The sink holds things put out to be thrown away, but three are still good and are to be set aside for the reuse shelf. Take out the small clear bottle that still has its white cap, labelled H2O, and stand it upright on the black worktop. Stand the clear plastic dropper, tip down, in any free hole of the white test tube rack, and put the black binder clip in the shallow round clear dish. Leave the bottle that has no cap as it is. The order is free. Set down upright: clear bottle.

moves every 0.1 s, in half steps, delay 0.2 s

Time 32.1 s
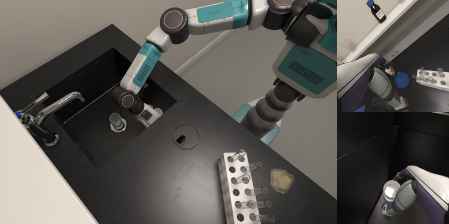C562 R493708355518588545571520432060t515508622i521580623m504586623r488587620l472592603e510631406 L570600248500600500571500571093t515510622i521397619m504395623r487394619l472398598e647608251

Rt500503500i500495500m500495500r500496500
Rt500503500i500495500m500495500r500495500l500497501
Rt500504500i500494500m500495500r500495500l500501500
Rt500504500i500499500m500495500r500495500
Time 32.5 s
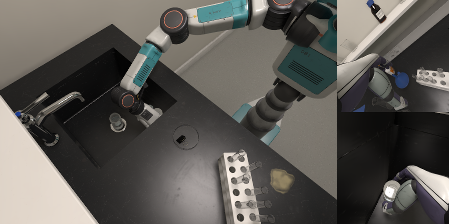C562 R493709355518588545571520432052t515511622i521576623m504580623r488583620l473589604e510631406 L570600248500600500571500571093t515510622i521397619m504395623r487394619l472398598e647608251

Rt500499500i500499500m500495500r500495500l500499500
Rt499500500i500497500m499500500r500495500l500496501
Rt500508499i500492499m500499500r500493500l500494502
Rt500517497i500490498m500498499r500493500l500492502
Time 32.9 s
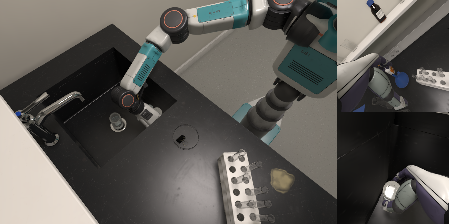C562 R493709355518588545571520432047t516513622i521574623m504575623r488577620l472589604e510631406 L570600248500600500571500571093t515510622i521397619m504395623r487394619l472398598e647608251

Rt501521496i500488498m501495499l500490502
Rt501519496l500489502
Ri499486498m500493498r500498500l500489501
hold
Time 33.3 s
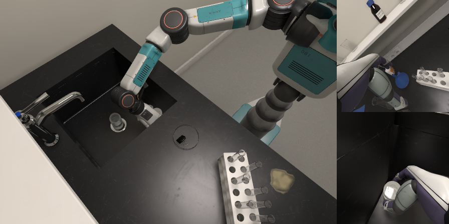C562 R493709355518588545571520432044t515515622i521572623m504576623r488569620l472580607e510631406 L570600248500600500571500571093t515510622i521397619m504395623r487394619l472398598e647608251

R500490497r500496499
R497476495
R494462495
R494454495
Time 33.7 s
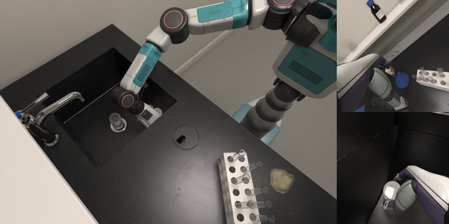C562 R493708355518588545571520432043t516515622i521572623m504575623r488568620l472569608e510631406 L570600248500600500571500571093t515510622i521397619m504395623r487394619l472398598e647608251

R494454495e494476501
R495462493e494478495
R497474495
hold
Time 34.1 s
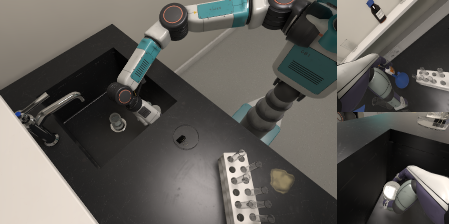C562 R492699354518588545571520432043t516515622i521572623m504575622r487567619l472569608e509627406 L570600248500600500571500571093t515510622i521397619m504395623r487394619l472398598e647608251

hold
hold
hold
R492476494500508500500
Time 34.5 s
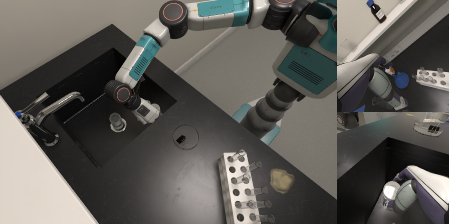C562 R491696353518588545571520432043t516515622i521572623m504575622r487567619l472569608e509625406 L570600248500600500571500571093t515510622i521397619m504395623r487394619l472398598e647608251

R480450487500518500500
R469428481502524501500
R465418477502528501500
R463412476502532501500
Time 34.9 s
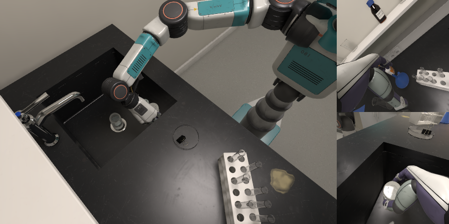C562 R489691352521588543566520428043t516515622i521572623m504575622r487567619l472569608e509624406 L570600248500600500571500571093t515510622i521397619m504395623r487394619l472398598e647608251

R462410477502532501500e495460483
R463408473502530501500
R469410468502530501500
R481416457504524501500
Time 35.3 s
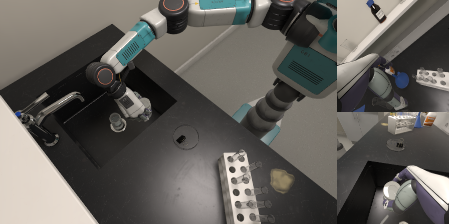C562 R481672346530587538548521415043t516515622i521572623m504575622r487567619l472569608e508616404 L570600248500600500571500571093t515510622i521397619m504395623r487394619l472398598e647608251

R492422443504518501500
R505432427504516501500
R513442420504516501500
R518454417502518501500
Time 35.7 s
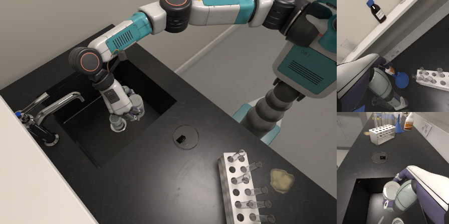C562 R477654336536587534531523408043t516515622i521572623m504575622r487567619l472569608e508609395 L570600248500600500571500571093t515510622i521397619m504395623r487394619l472398598e647608251

R520462411499522502500e518476453
R522466409496526502500e514480460
R522470409493528502500e512484469
R520478411493530502500
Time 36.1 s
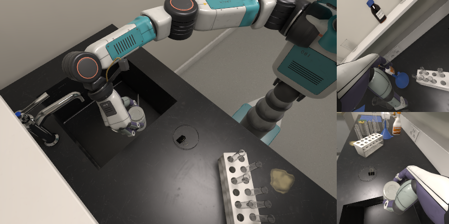C562 R480643317541586530517525405043t516515622i521572623m504575622r487567619l472569608e511604381 L570600248500600500571500571093t515510622i521397619m504395623r487394619l472398598e647608251

R521492417495528503500
R514520442496520502500
R507546472497510500500
R502550491
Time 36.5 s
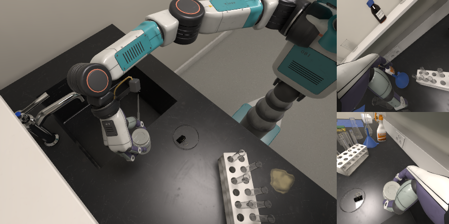C562 R485639297544588517496521402043t516515622i521572623m504575622r487567619l472569608e514601374 L570600248500600500571500571093t515510622i521397619m504395623r487394619l472398598e647608251

R500540500t500519496m501495499
R502528501
R502520501
R499508502
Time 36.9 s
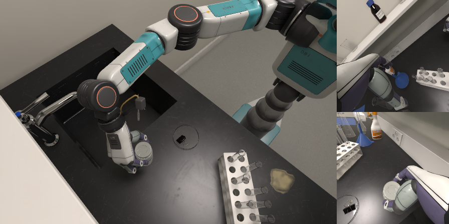C562 R486649293545588514492520402043t516515622i521572623m504575622r487567619l472569608e514606374 L570600248500600500571500571093t515510622i521397619m504395623r487394619l472398598e647608251

R500502503
hold
hold
Rt500514497i500490498m500496499r500499500
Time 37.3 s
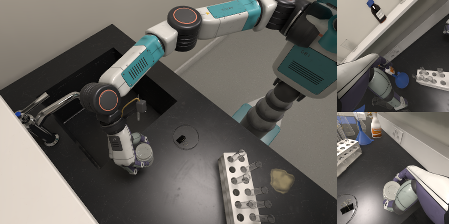C562 R486651293545588514492520402043t515515622i521572623m504575623r487567619l472569608e513608374 L571600248500600500571500571093t515510622i521397619m504395623r487394619l472398598e647608251

Rt500505500i500497500m500499500
Rt500499500i500501500m500501500r500501500
Rl500501500
Rt500499500i500501500m500501500r500501500l500502500
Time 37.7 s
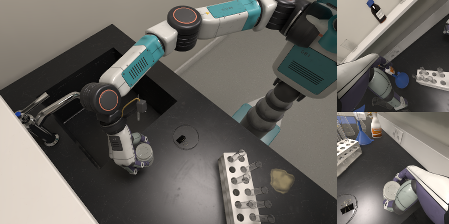C562 R486651293545588514492520402044t516515622i521572623m504575623r487568620l472569608e513608374 L570600248500600500571500571093t515510622i521397619m504395623r487394619l472398598e647608251

Rm500501500r500502500
Rt500497500i500503500m500503500r500503500l500504500
Rt500495499i499508499m500507500r500509500l501506500
Rt500493499i499513499m500510500r500512500l501512498
